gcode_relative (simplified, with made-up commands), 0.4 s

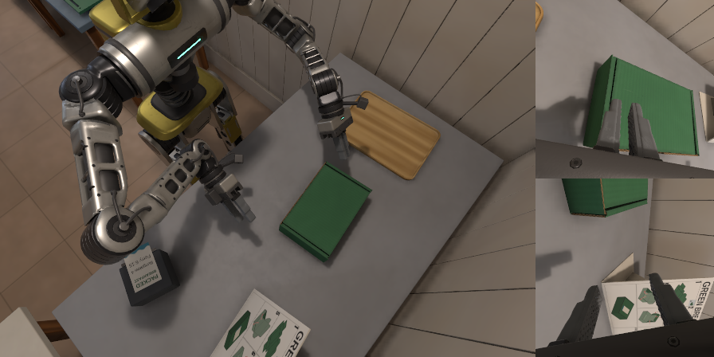R 400 -180 158, 85 -16 -51, 53 19 83, 56. L 508 142 161, 69 -31 -65, -4 -92 40, 10. Base. Camera 578 -300 926, -24 30 -92, 79 62 0

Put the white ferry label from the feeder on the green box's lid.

T1 G91 G1 X-39.5 Y-85.8 Z12.3 A-6.9 B-14.7 C0.5 S51.3
T2 G91 G1 X25.1 Y-5.7 Z-1.3 A-9.4 B11.1 C-6.7 S7.1
